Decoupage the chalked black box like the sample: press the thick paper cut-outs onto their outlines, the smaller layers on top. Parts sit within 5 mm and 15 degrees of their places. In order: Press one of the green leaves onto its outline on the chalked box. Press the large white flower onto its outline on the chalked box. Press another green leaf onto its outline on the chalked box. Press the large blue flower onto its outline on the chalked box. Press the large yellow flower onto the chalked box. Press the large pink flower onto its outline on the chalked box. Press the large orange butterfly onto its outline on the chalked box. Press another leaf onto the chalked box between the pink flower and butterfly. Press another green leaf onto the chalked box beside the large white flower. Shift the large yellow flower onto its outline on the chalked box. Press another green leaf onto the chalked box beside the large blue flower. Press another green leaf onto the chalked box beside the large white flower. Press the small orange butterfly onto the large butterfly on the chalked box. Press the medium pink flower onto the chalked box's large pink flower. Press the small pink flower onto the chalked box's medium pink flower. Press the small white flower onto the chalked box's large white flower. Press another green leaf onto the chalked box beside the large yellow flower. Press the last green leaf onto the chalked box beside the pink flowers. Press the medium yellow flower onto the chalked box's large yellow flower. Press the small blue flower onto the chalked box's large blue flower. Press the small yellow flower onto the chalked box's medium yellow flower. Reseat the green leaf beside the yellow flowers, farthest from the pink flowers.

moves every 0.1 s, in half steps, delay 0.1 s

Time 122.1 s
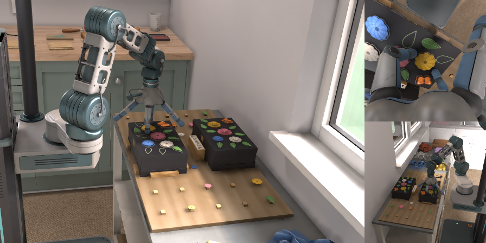C525 R482683634500600500504500600061t500459658i624500638m500539658r376500638e449579583

R499488460496500499500m500497500r502500501
R497498458496500501500i500500499r500500499
R499506468496500501500t500501500i500500499r501500500
R501510482i501500499m500501500r498500499
R501512494t500501500r499500500
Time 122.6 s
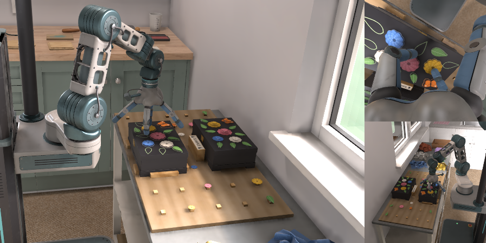C525 R482681625500600497504503600055t500462657i623500639m500536657r378500639e446577578

hold
R500506500r499500500
Rm500502501
hold
Rm500503502
hold
R500502500m500504502
R498488502
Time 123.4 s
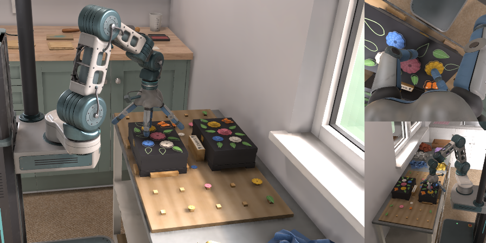C525 R482682624500600498504502600053t500463657i624500638m500535657r376500638e446577578

R494474513498502500500t500506500m500497501
R481474546500510500500t500512500m500487500
R470482576500516500500t500512500m500486499
R462490598500522500500t500502499m500495498e513512553
R457494607502530500500t500506498i496500503m500489496r502500502e517514562
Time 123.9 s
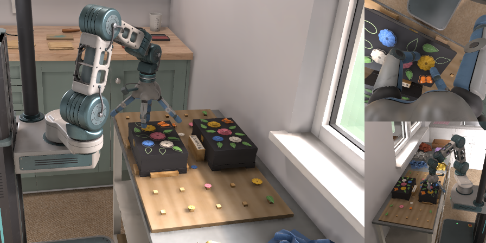C525 R478678633500600497511503599037t500473657i624500638m500528658r376500638e446577580

R455498607502534500500t500502500i499500500m500496499r501500500e522512567
R457504609504534499500t500507498i497500503m500490497r502500502
R457516607504532499500t500509497i495500504m500487495r505500504
R458528600504530499500t500498501i502500498m500504502r499500499
R469548578504526499500t500500501i501500499m500500501r499500499
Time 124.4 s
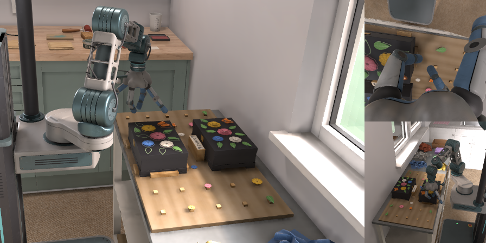C525 R467678662500600498539501592018t500480655i621500641m500517654r378500640e451582600

R480562550504518501500t500495503i505500496m500509504r496500497
R491556522502510502500
R499542506502504500500
R500526502502502500500
R500514498
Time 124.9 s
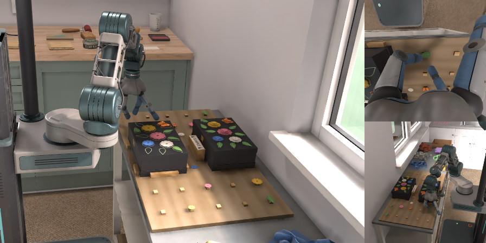C525 R462691674500600499553500585027t500477658i624500638m500522657r376500638e453588614

hold
hold
R500500500
hold
R500504500
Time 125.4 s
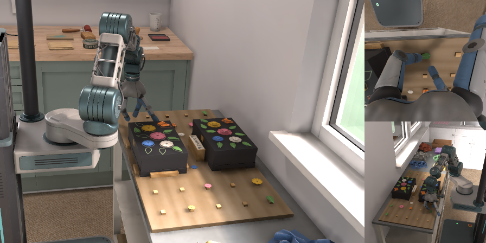C525 R462693674500600500553500585027t500477658i624500638m500523657r376500638e453589614

R500524500500496500500
R500544502500492500500
R502544502e501522516
R502530500
R500514498
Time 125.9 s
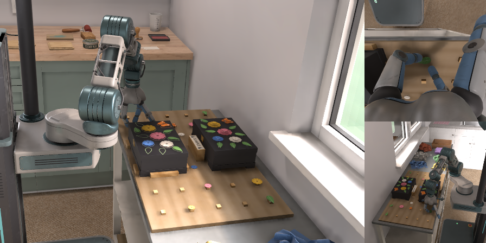C525 R462701674500600500550500587027t500477658i624500638m500523657r376500638e453592617

hold
hold
Rt500505500m500496500
hold
Rt500505500m500496500
Rt500506500m500496500
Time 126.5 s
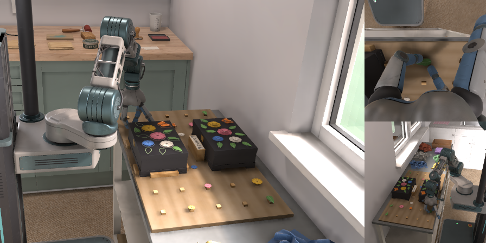C525 R462702674500600500550500587022t500480658i624500638m500521657r376500638e453593618

Rt500505500m500496500
Rt500506500m500496501
Rt500506499m500496500
Rt500506500m500495500
Rt500506500m500494500
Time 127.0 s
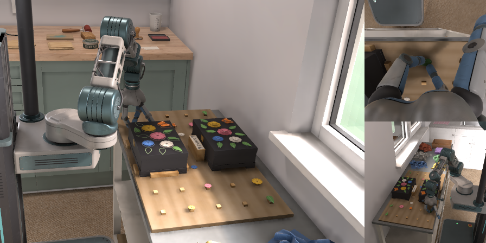C525 R462702674500600500550500587010t500488658i624500638m500516658r376500638e453592618

Rt500501500m500494500
Rt500502499m500497499
Rt500505497i498500502m500493496r502500502
Rt500509495i494500505m500489493r506500505
Ri493500506r507500506
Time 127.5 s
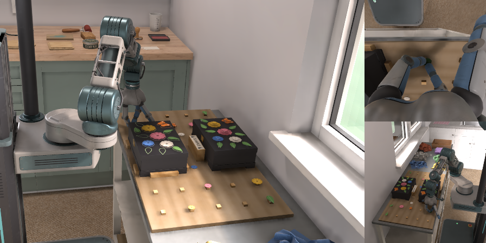C525 R462702674500600500550500587004t500490658i624500638m500513658r376500638e453592618

Ri493500506r507500506
Ri493500505r507500505
Ri493500505r507500505
Ri493500505r507500505
Ri493500505r507500505
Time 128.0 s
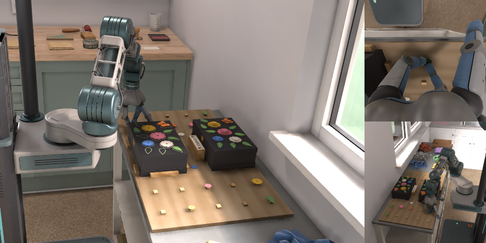C525 R462702674500600500550500587004t500490658i614500647m500513658r386500647e453592618

R500500500i493500505r507500505
R500484500i493500504r507500504
R500462500i496500502r503500502
R500432500500504500500
R502410498500508500500i497500501r502500501
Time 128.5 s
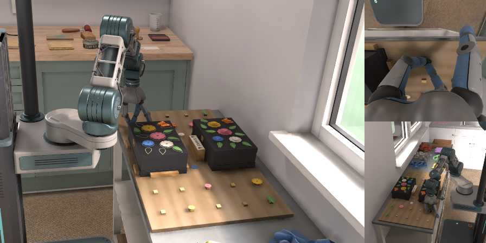C525 R462698674500600500550500587004t500491658i604500653m500513658r396500653e453591616

R504396487500510500500i496500502r501500500
R509398468500512500500
R519436432500516500500i495500502r501500501
R529482396498518500500r504500502
R534504377498518500500r503500501
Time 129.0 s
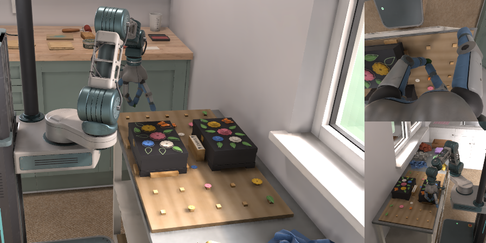C525 R464675667500600501559499581004t500491658i600500655m500513658r397500653e451581601

R536506376498518500500r499500499
R536504376498520500500r501500500
R536502376498520500500r503500501
R534502377498518500500
R534504379498518500500
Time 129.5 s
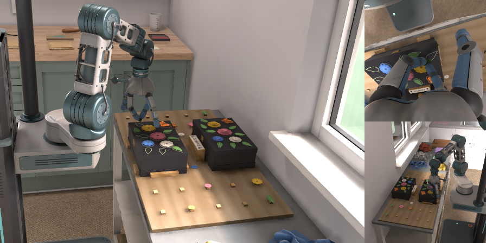C525 R473676634500600501572499569004t500491658i597500656m500513658r400500655e444576577

R536504378498516500500
R535504381498514500500
R529506394498512500500
R524506413500508500500
R520506438500504498500
